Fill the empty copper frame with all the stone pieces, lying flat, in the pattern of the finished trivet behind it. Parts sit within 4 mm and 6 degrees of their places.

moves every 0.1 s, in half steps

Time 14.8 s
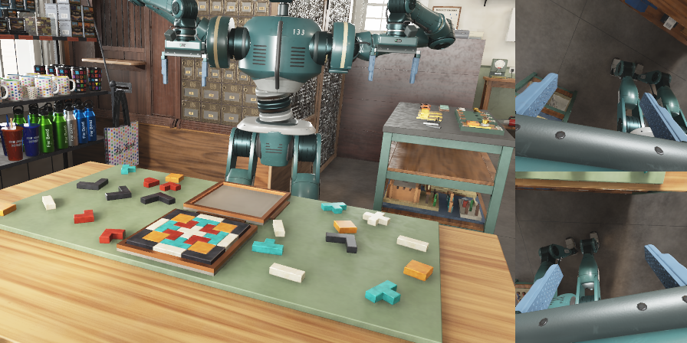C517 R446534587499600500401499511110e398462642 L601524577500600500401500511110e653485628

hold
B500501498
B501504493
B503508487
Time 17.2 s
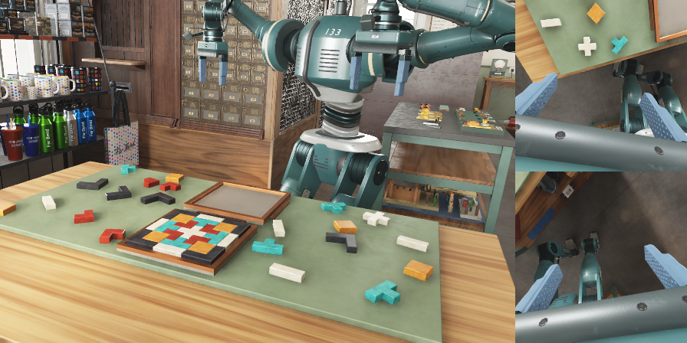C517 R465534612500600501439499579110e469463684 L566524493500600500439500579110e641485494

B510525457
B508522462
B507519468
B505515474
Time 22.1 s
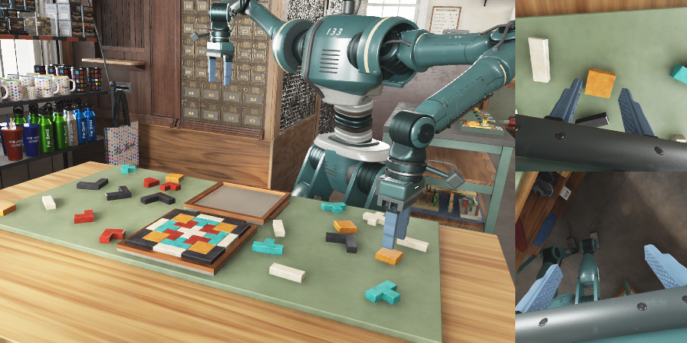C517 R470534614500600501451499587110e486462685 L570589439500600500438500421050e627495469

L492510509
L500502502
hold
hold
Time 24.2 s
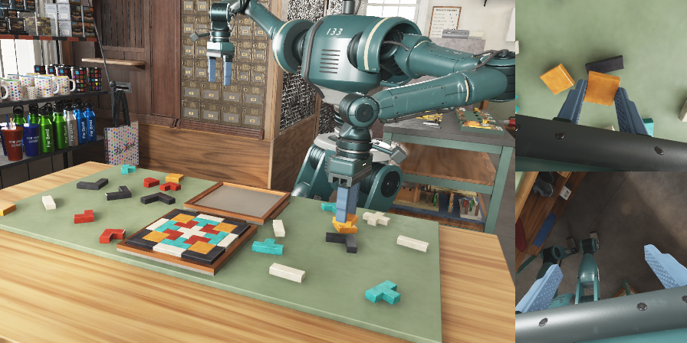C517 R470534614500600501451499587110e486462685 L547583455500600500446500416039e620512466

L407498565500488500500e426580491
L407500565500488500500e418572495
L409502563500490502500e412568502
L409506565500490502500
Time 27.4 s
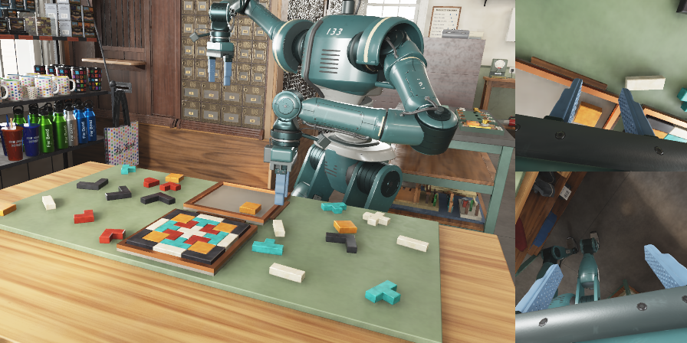C517 R470534614500600501451500587110e486463685 L519586483499600499480499402050e592538468

L625500462502466498500
L625504462500464500500
L619508462500466500500
L597520469500472500500
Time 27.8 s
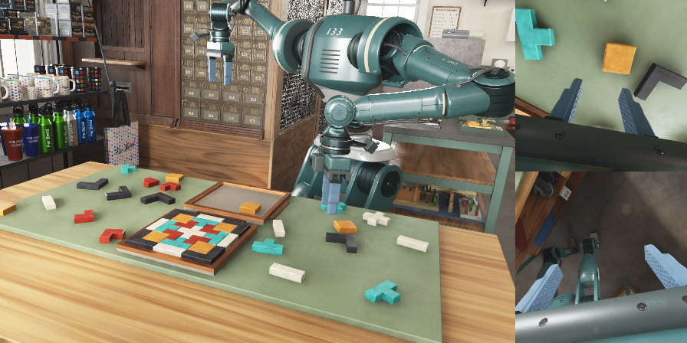C517 R470534614500600501451500587110e486463685 L548587474500600500508500400050e618517467

L571532476500480500500
L537524486500490498500
L511508494
L500500498500500500500
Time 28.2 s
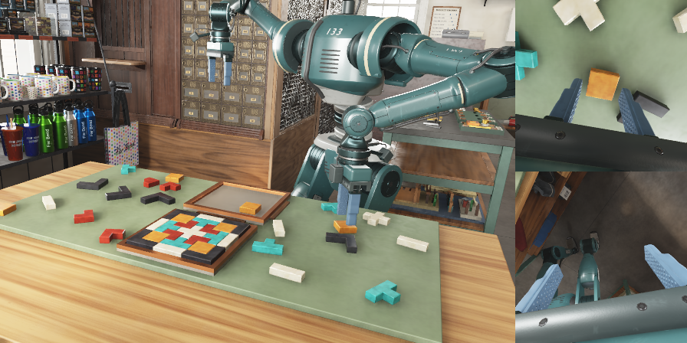C517 R470534614500600501451499587110e486463685 L554591472500600500515500401050e623507467

L500500500
hold
L500502500
L500514498
L500526498500500500486
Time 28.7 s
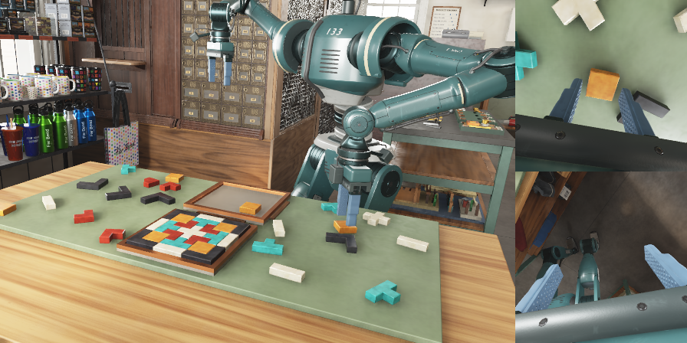C517 R470534614500600501451499587110e486462685 L554592472500600500515500401050e623508467

L500522498
hold
hold
L500498500
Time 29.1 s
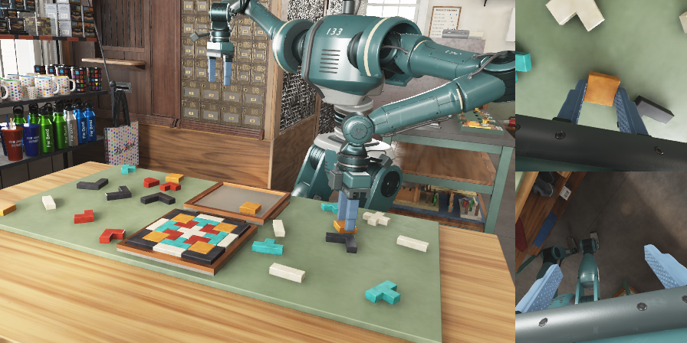C517 R470534614500600501451499587110e486462685 L554595472500600500515500401039e623509467

L500486500500500500496
L498470502500498500500
L483462515500488500500
L464462532500476500500
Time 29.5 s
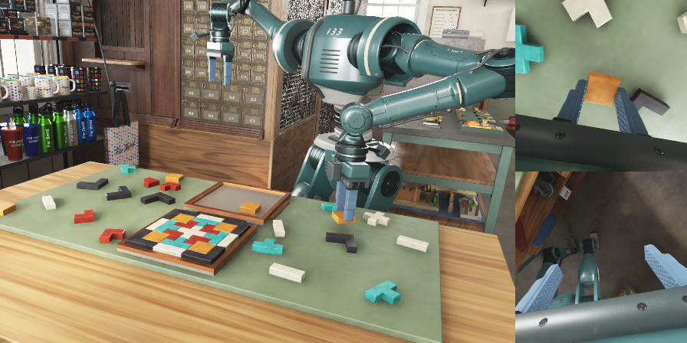C517 R470534614500600501451499587110e486462685 L553590473500600500518500402039e623508467

L441466554500462500500
L425470568500450500500
L417480575500444500500
L417492576500444500500
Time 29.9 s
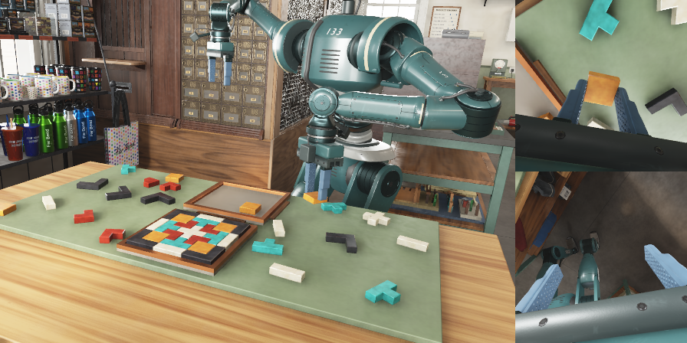C517 R470534614500600501451499587110e486462685 L537584488500600500555500416039e611528467

L417500576500444500500
L417502576500444500500e389566521
L417506576500442500500e388534514
L420508571500444502500e392514513
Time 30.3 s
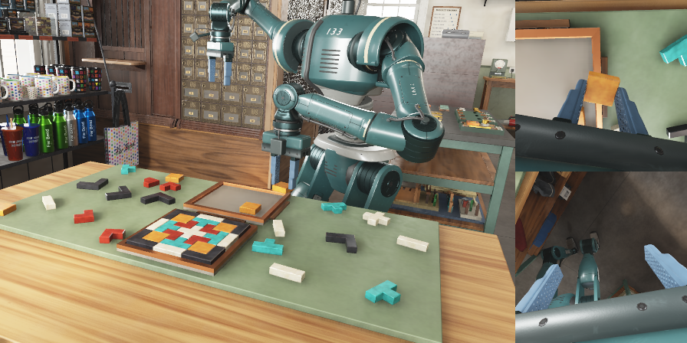C517 R470534614500600501451499587110e486462685 L519585505501600500584499446039e588543472

L435518557500456502500e419518520
L454526542500468502500e446524527
L475520524500482500500
hold
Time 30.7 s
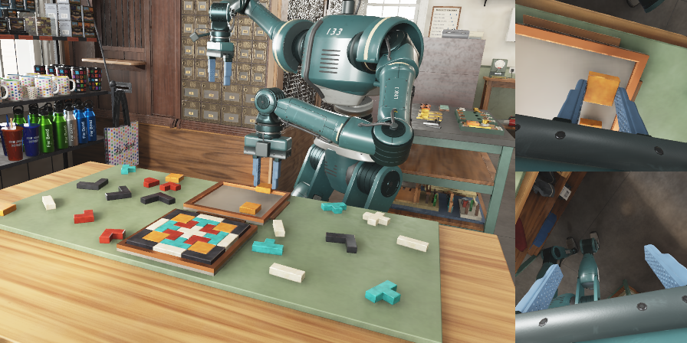C517 R470534614500600501451499587110e487462685 L511589513501600500593499463039e574547476

hold
hold
L500500500
L500502500
L502504500
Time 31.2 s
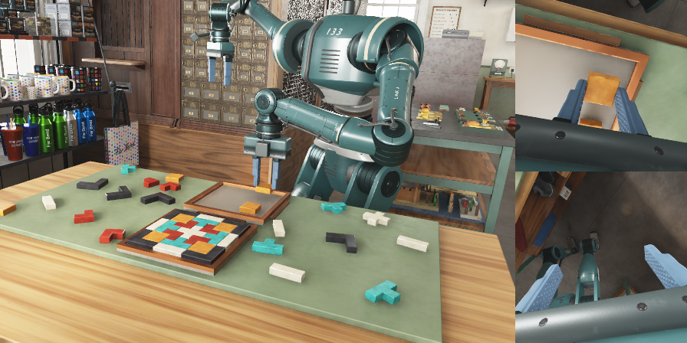C517 R470534614500600501451499587110e486462685 L511589512500600500593500463039e575547476

L502508500
L502518500
L502524500
L500520498
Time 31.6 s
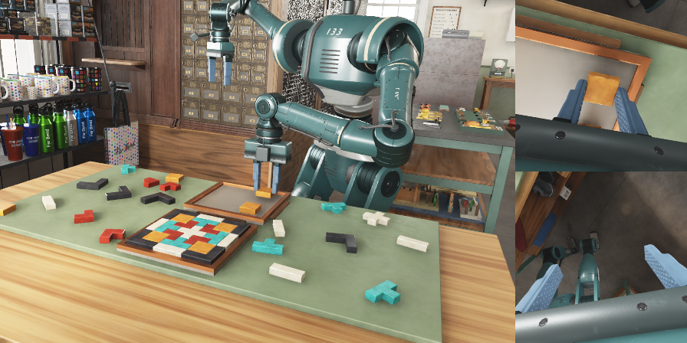C517 R470534614500600501451499587110e486463685 L511592513500600500593500463039e576548477

L500512500500500500510
L500506500500500500505
L500500500
L500486500
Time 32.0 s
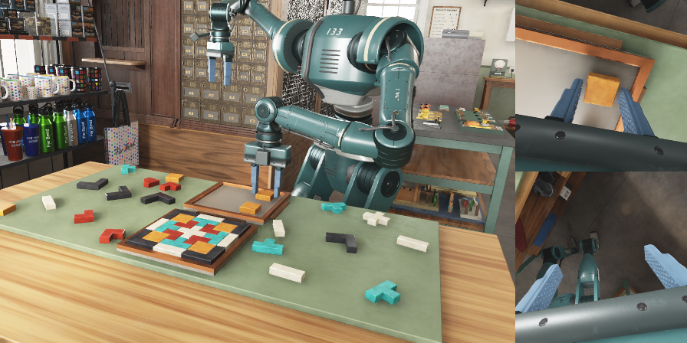C517 R470534614500600501451499587110e486463685 L511594512501600500593499463049e576548477

L496472501
L477468506500502500500e470486499
L451470512500504500510e443476500
L418478516500506500506e418478514
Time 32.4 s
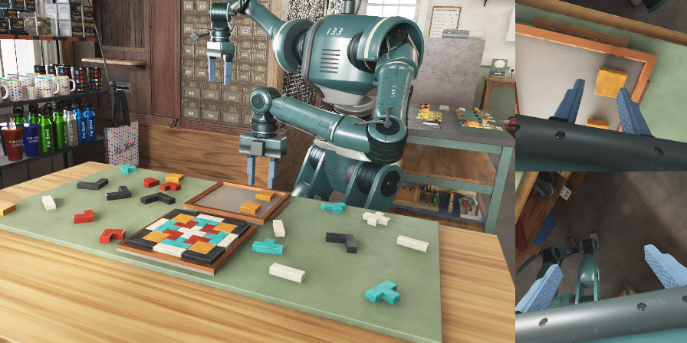C517 R470534614500600501451499587110e486462685 L508588513500600500593500462044e569545477

L395486520500508500500
L384492524500510500500
L384496526500512500500
L384498524500510502500
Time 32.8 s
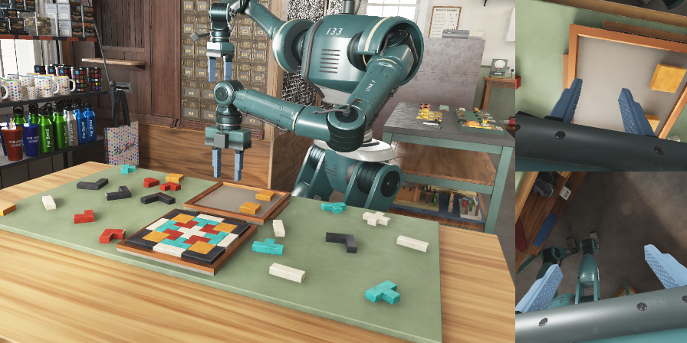C517 R470534614500600501451499587110e486462685 L483586519501600500590499456050e548542485

L382500525500510502500
L384504524500510502500
L386508524502510502500
L407518520500508502500
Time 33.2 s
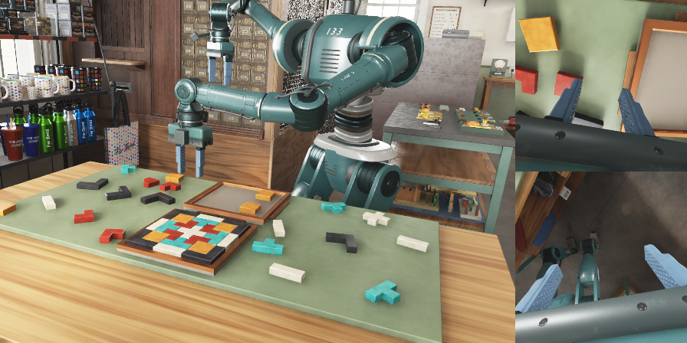C517 R470534614500600501451499587110e486462685 L458587524501600500586499449050e529534502

L433524512499506504500
L464518506
L487508502500502502500
L498504500
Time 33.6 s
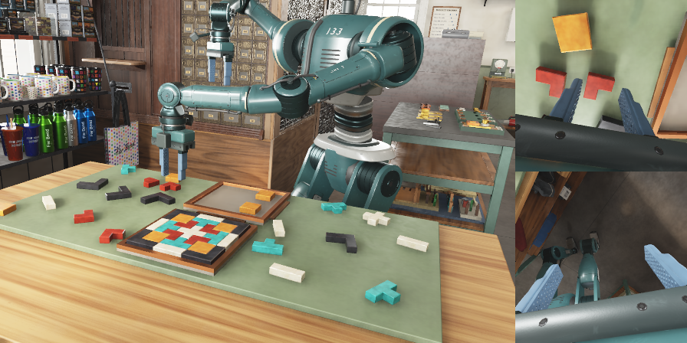C517 R470534614500600501451499587110e486462685 L449590526500600500584500446050e522530511

hold
hold
L502514502
L501526504
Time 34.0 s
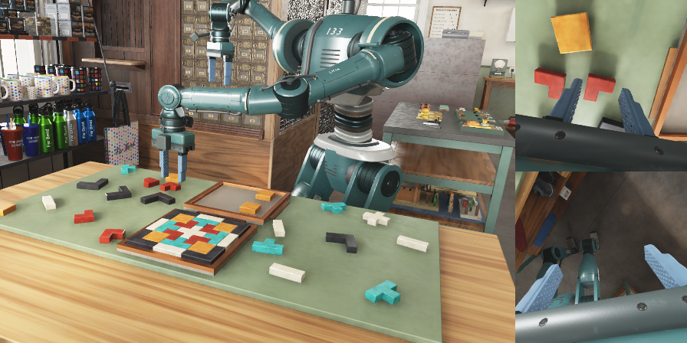C517 R470534614500600501451499587110e486462685 L449592526500600500584500446050e522530512

L501528504
L500522502
hold
L500504500
